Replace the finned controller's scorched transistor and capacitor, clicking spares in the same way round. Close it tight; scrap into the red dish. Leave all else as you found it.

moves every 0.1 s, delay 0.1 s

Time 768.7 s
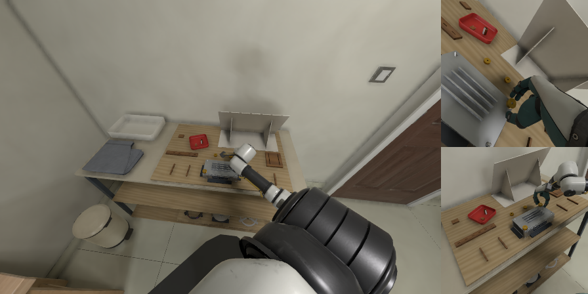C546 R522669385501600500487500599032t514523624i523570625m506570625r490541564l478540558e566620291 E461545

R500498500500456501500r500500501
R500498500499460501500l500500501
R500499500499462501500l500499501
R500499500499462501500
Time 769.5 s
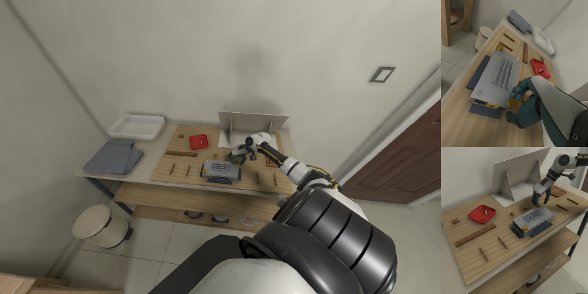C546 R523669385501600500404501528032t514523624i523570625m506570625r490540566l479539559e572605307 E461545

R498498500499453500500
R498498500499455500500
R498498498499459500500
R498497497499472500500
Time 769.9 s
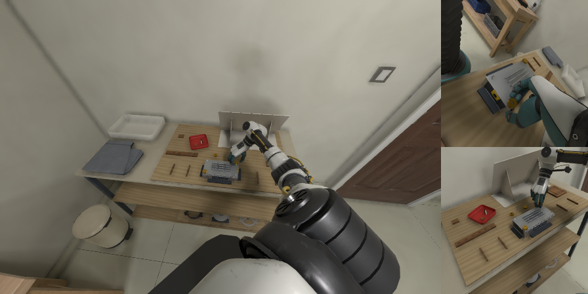C546 R522669385500600501409500459032t514523624i523570625m506570625r490540566l479539559e548603322 E461545

R499497496499487499500
hold
hold
hold
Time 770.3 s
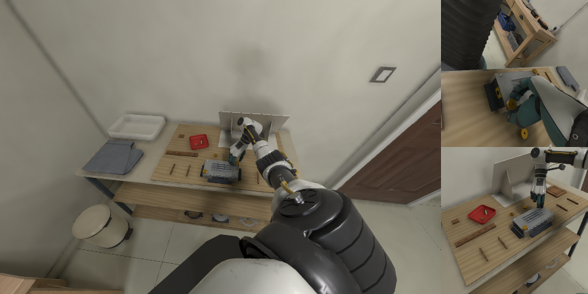C546 R522669385500600500418500443032t514523624i523570625m506570625r490540566l479539559e543602325 E461545

hold
R499498499500501500500t501505500i500495500m500495500
R499498499500502500500
R499498498500503500500i500495500m500495500
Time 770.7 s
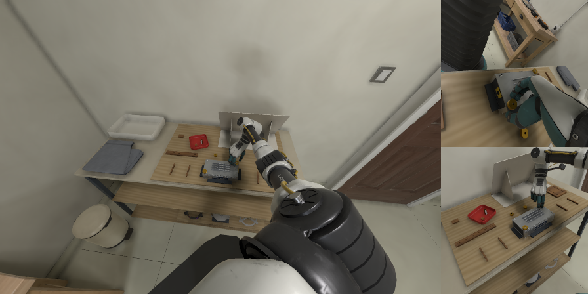C546 R522669385500600500417500444030t515524624i523569625m506569625r490540566l479539559e543602325 E461545

R500498497500505500500t500504500i500495500m500495500
R500498497500507500500m500495500
R501498498501512500500t500504500i500499500m500499500
R501498499501526500500t500503499i500497499m500498499
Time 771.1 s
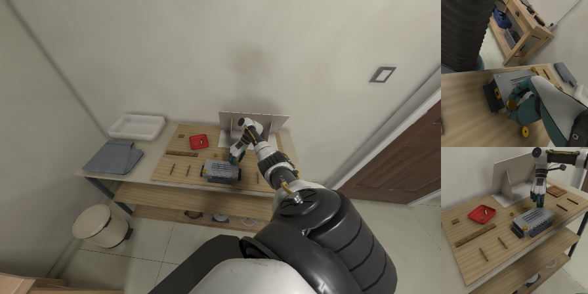C546 R522669385500600500414500449019t515529624i524563626m506564626r490540566l479539559e545603324 E461545

R501498499501539500500t501511497i499494498m500494497r500500498l500501498
R501498498500546500500t502517494i498489496m500490495r500500497l501500497
R501498497500547501500t502517494i498489496m500489495r500500497l501501497
R500498498500546501500r500500497l501501498
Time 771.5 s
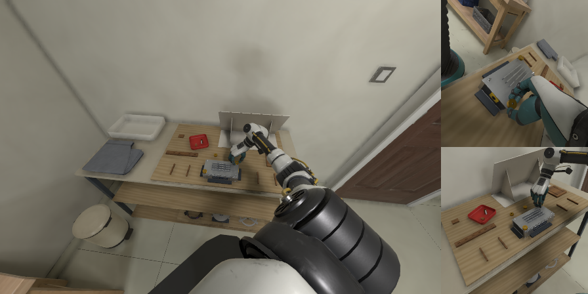C546 R522669385501600500400501493016t515532624i524563625m506564625r490540564l479539558e562606314 E461545

R500498498501542500500t503515495r500500497l501500498
R499497498501540500500t504515495r500500497l500500498
R499497498501539500500r500500497l500500498
R499497498501538501500
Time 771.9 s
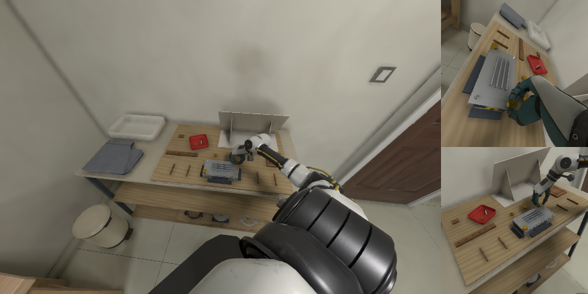C546 R522670385501600499413501550016t514532623i524562625m506563625r490540561l479540555e576605303 E461545

R499497498501539500500r500501497l500501498
R499498498501542500500
R499498498501545500500
R499497498501541500500t505515495r499501499l500501499
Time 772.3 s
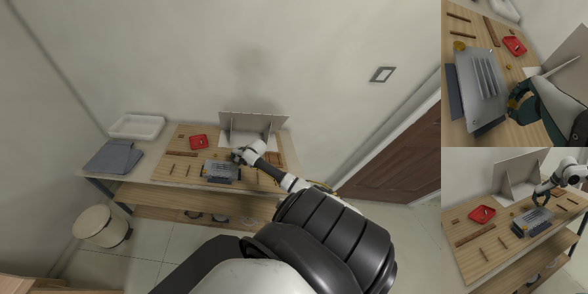C546 R522670384500600499451501587016t514532623i524562625m506563625r490541557l479541552e574612294 E461545

R499497499500532499500
R500497499500526499500
R500497499500524499500i497489497r500501499
R500497499500523499500
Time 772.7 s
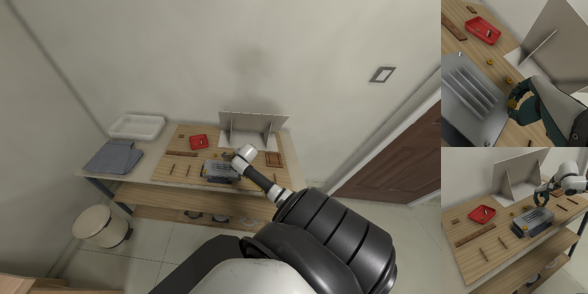C546 R522670385500600500496500600015t514532623i525562625m507563625r490542557l478542551e564621290 E461545

R500497499500523499500
R500497499500523499500
R500498499500523500500t507516495m499490496
R500497499500523500500
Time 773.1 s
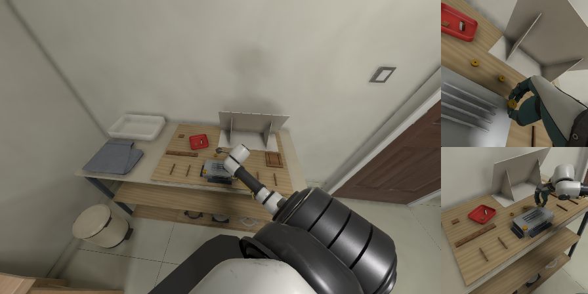C546 R522669385500600500531500595016t513532623i524562625m507563625r490543556l478542551e552626290 E461545

R500497498500523499500
R500498498500523499500
R500498498500523499500
R500498498500523500500t509517494
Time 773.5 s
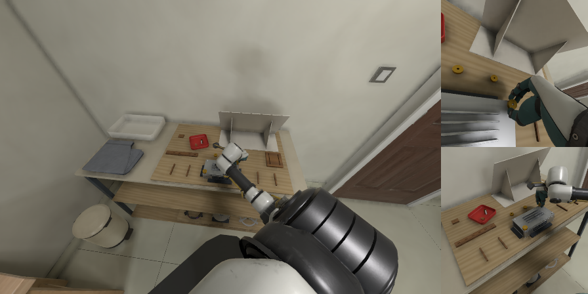C546 R522669385500600500559500581016t513531624i524562626m506562625r490543556l478542551e542628292 E461545

R499498499500523500500
R499498500500523500500
R498498500500523500500t510518494m500494498
R498498500500517500500
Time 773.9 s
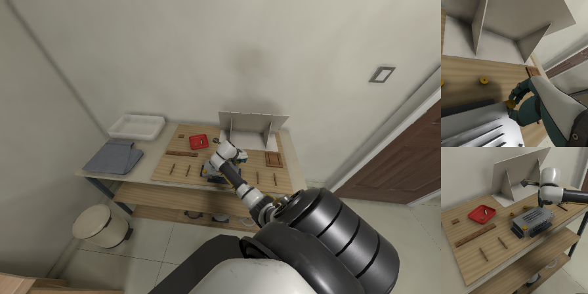C546 R522669385500600500578500562015t512531623i524562626m506559624r490543556l478542551e536627295 E461545

R498498500500509500500t512518494i498488495m500496498
hold
hold
hold
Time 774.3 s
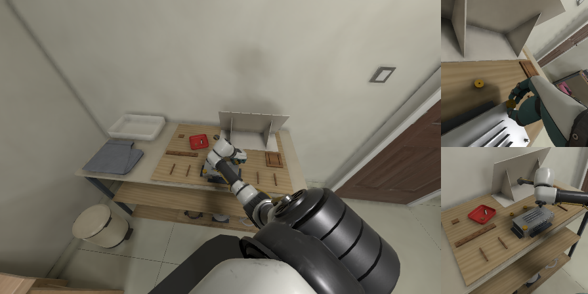C546 R522669385500600500587500549015t517531624i525562625m506561624r490543556l478542551e532626298 E461545

R499498500500512500500t504521492i497487495m500492497
R499498500500525500500t504527489i496483494m500489496
R499498500500532500500t504528488m500489495
R500498499500531500500t507528488m500488494
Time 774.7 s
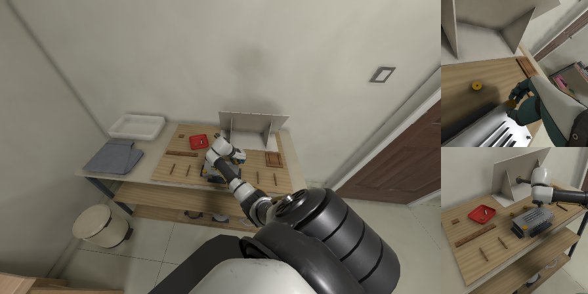C546 R522669385500600500594500535015t516532624i524562625m506561624r490543556l478542551e528625301 E461545

R500498498500521500500t509527489i497485494m500488495
Rt511525490i497486494m499488495
Rt511523491i497487495m499489496
Rt511521492m499491496
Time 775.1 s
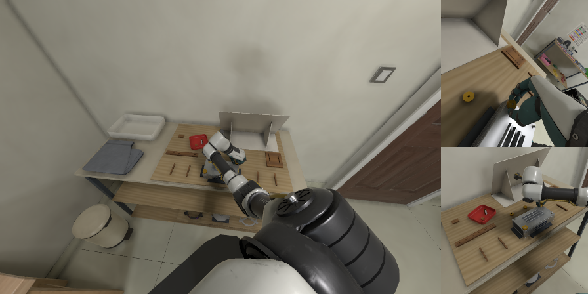C546 R522669385500600500600500507015t513531624i524562625m507562625r490543556l478542551e523621306 E461545

Rt511520493i498488496m500492497
hold
Rt510520493
R500499501t510519493
Rm499493497
hold
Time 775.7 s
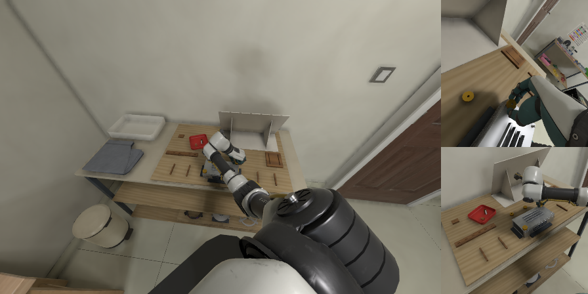C546 R522669385500600500600500507016t514531624i524562625m506561625r490543556l478542551e523621307 E461545

Rt510522492i497487495m499492496
Rt510523491i497486495m500491496
Rt511524491i498485495
R500498500500500500500t506513497i499493498m500495499
R500498500500498500500t501500500i500501500m499500500
R500498500500490500500t500498500i499502500m499502500
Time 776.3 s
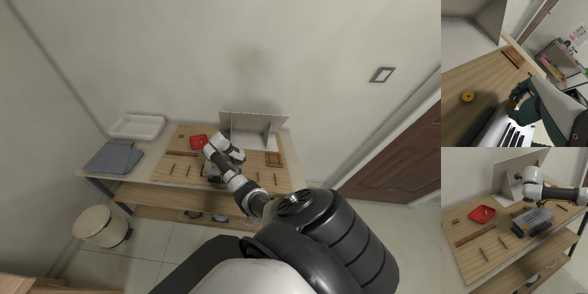C546 R522669385500600500600500508016t514530624i524562625m506561625r490543556l478542551e523621307 E461545

R500499500500479500500t501496500i500504500m500504500
R500499499501472500500t501494500i500506500m501507500r500499502l500499501
R500498498501469500500t501495500m501506500r500497503l500500503
R500498498500475500500t501497500r500498506l500499504
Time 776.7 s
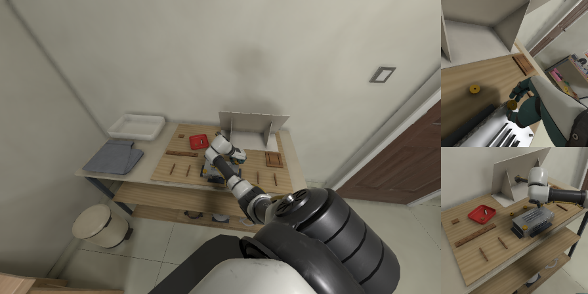C546 R522670385500600500593500536027t514525624i524568625m506567625r490542557l478541552e527624302 E461545

R499498498500486500500r500499504
Rr500500503l501498504
Rr500500502
Rr500500502l501499503
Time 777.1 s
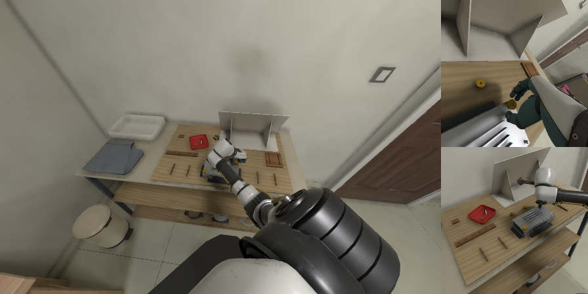C546 R522669385500600500585500552031t515523624i524569625m506570625r490540562l478540557e532626298 E461545

Rt500505500i500495500m500496500r500500503l500500502
Rt500510500
Rt500504500i500495500m500496500
R500498499t500503500i500495500m500496500
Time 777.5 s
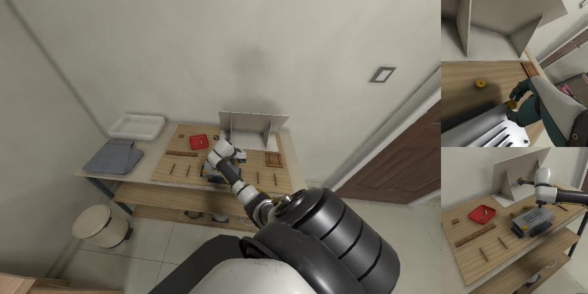C546 R522669385500600500585500552021t515529624i524565625m506566625r490540565l478539559e532626297 E461545

Rt500498500m500496500
Rt500499500i500499500m500501500
Rt501513497i499494498m500496498r500500499l501500499
Rt503526491i498488495m500490495r500500497l501500497
Rt503528489i498486495m499487495
Ri498486495m499488495r500500497l501500497
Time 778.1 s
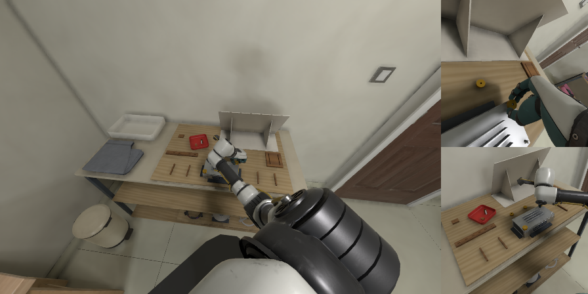C546 R522669385500600500585500552016t515531624i524561625m506563624r490540564l479539557e532626297 E461545

Rt503528489i497485495m499486495r500500497
Rt503528488i497484494l500500498
Rt502527489m500488495r500500497l500500498
Rt502525490i498486495m501489495l500500498
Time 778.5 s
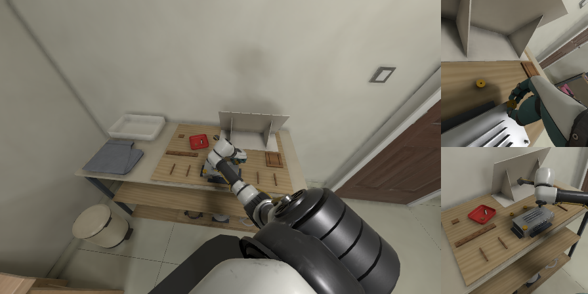C546 R522669385500600500585500552015t515532624i524561625m505562624r490540560l479539555e532626297 E461545

R500498499500507500500t501522492i498488496m501491496r500501497l500501498
R500499499500519500500t501520493i498489496m501492496l500501498
R500499499500528499500t500514496i498493498m500495498
R500499499500532499500t502513496r500501499l500501499
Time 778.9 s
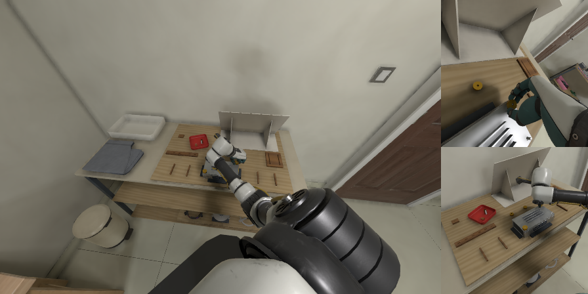C546 R522669385500600500593500537015t513531624i524561625m506563625r490540557l479540552e530625300 E461545

R501499498500526500500t504513496
R501498498500515500500t507515495m500493497r499502499l500501499
R501498497t509518494i498492497m500491496
Rt510521493i498490496m499490496
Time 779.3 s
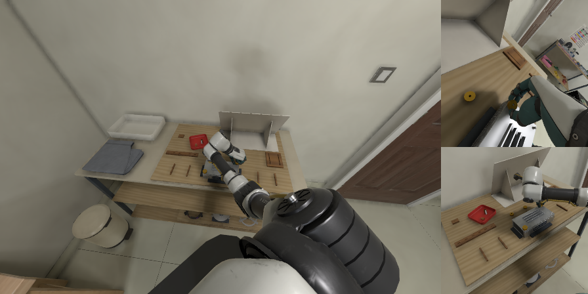C546 R522669385500600500600500509016t509531623i524560625m507563625r490542556l478542551e523621306 E461545

Rt511524491i497488495m499489495
Rt508519494i498490497m499493497
Rt502506498i499497499m500498499
Rt499499500i500501500m501502500
Rt499497500i500503500m501504500
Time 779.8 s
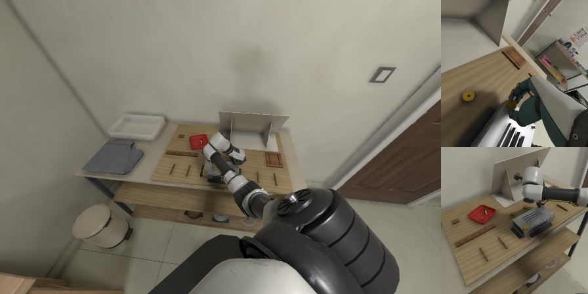C546 R522669385500600500600500509016t511530623i524562625m506562624r490542556l478542551e523621306 E461545

Rt500495500i500505500m501506500
Rt503490500i500511500m500511501r500500503l500498504
Rt504492501i500509500m500508501r500499504l500499503
Rr500498507l501498506
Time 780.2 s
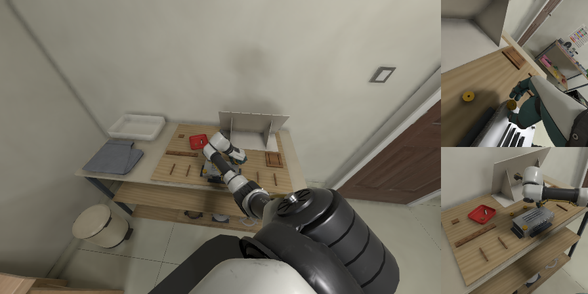C546 R522669385500600500600500509033t512523624i524570625m507571625r490542558l478540553e523621306 E461545

Rt502499500r500500504l501499504
Rr500500503l500500503
R500497499r500500502l500500502
R500489499500501500500t501500500r500500502
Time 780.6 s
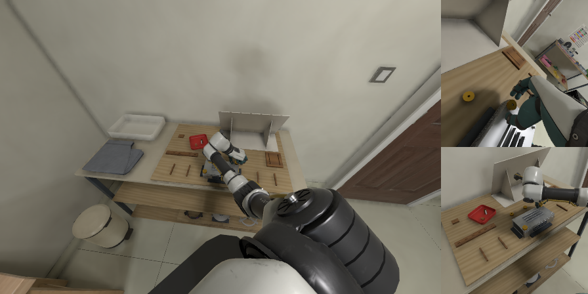C546 R522669385500600500600500509038t514520624i524573625m507573625r490541563l478540558e523621306 E461545

R500480499500503500500r500500502
R499479499500501500500l501500501
R499485500500497500500r500499501
R498492503500486500500
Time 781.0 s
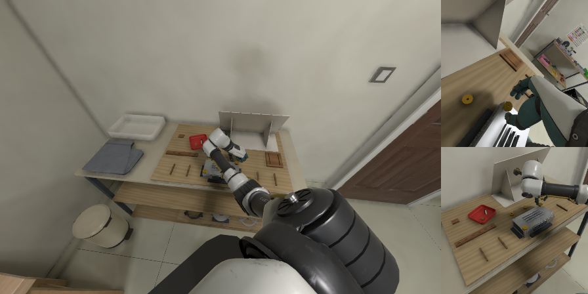C546 R522663385500600500600500509038t515520624i524573625m507573625r490541566l479539559e523621307 E461545

R498495508500474500500
R496497512500461500500
R496498515500451500500
R495499517500445500500
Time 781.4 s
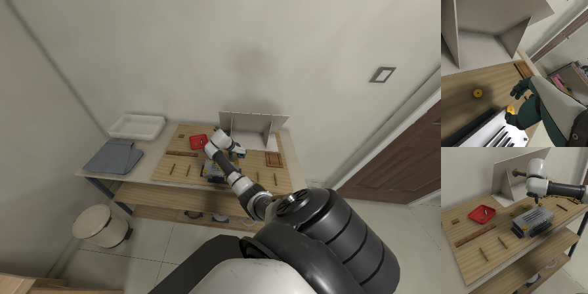C546 R521662389500600499589500546038t515520624i524573625m507573625r490540566l479539559e528623304 E461545

R495499518501444500500
R494498518501443501500
R494498517500444501500
R494498517500446501500
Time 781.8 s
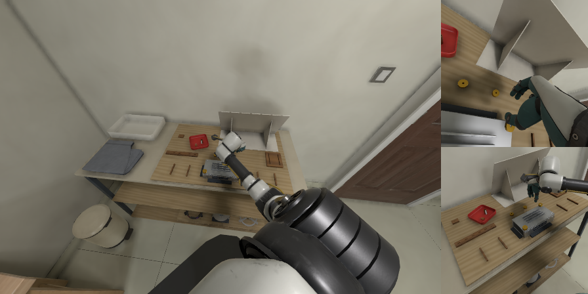C546 R519663397501600499531500595038t515520624i524573625m507573625r490540566l479539559e542624300 E461545

R494498516501448501500
R495498515501452501500
R496498514500457501500
R496499513500461501500
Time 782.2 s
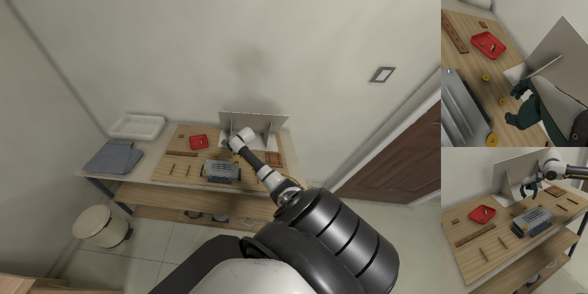C546 R517663403501600500464501593038t515520624i524573625m507573625r490540566l479539559e555617305 E461545

R496510512500465501500
R497525510500470501500
R497531505500481501500
R498526501501491500500
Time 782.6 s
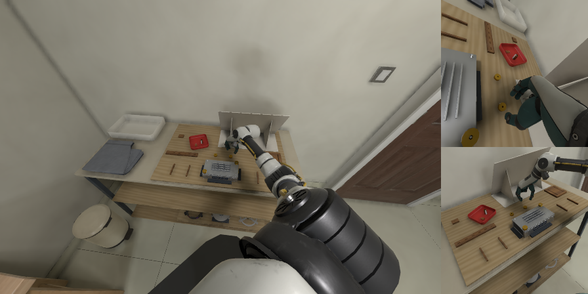C546 R516670408501600499426501568038t515520624i524573625m507573625r490540566l479539559e551611315 E461545

R499516498
hold
hold
R500498498
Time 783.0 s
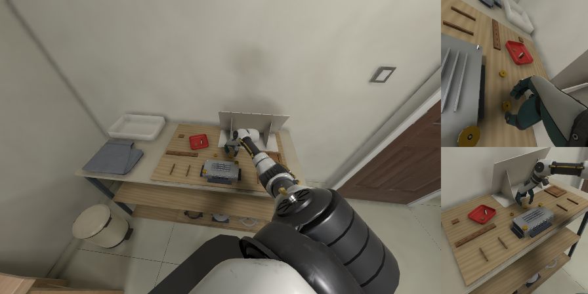C546 R515676408501600500423500564038t515520624i524573625m507573625r490540566l479539559e546610317 E461545

hold
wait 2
R500505498500500501500
R500513498
R500516498
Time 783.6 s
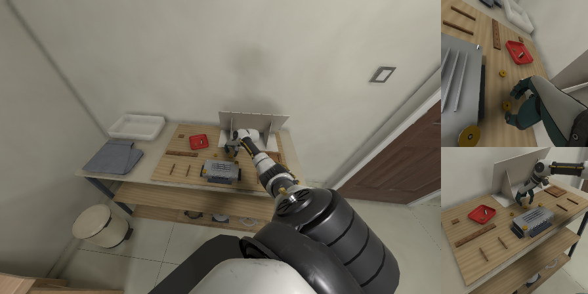C546 R516676408500600500424500564038t515520624i524573625m507573625r490540566l479539559e546610317 E461545

R499512499
R500506498500500500500
hold
hold
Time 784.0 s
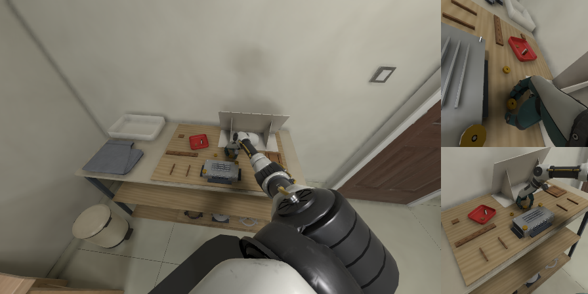C546 R516683408500600500424500564038t515520624i524573625m507573625r490540566l479539559e542610318 E461545

hold
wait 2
R500497498
hold
hold
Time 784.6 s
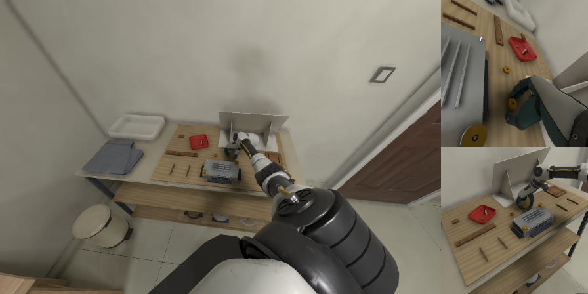C546 R516682408500600500424500564038t515520624i524573625m507573625r490540566l479539559e542610318 E461545

hold
R499497498t500511500i500488500m499489500
hold
Rt500510500i500494500m500490500
Rt500503500i500496500
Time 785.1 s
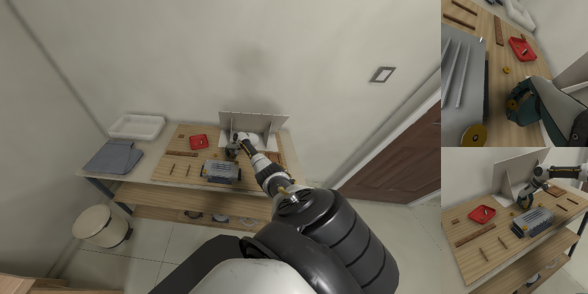C546 R515682408500600500424500564020t515529624i524563626m506564625r490540566l479539559e542610318 E461545

Rt500504499i499496499m500498499
Rt502517494i498490497m499492496r500500497l500500498
Rt502523492i498489496m499490495
Rt502521492r500500497l501500497
